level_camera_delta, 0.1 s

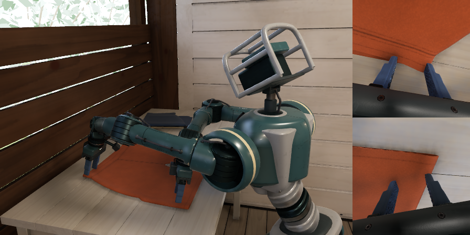R -10 562 951, -20 98 0, 5 1 -100, 50. L -373 567 1181, -29 95 8, -29 -1 -96, 50. Base. Camera 1395, -1 29 96, 100 3 0

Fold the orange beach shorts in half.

R500506500 L500505500 B500500500
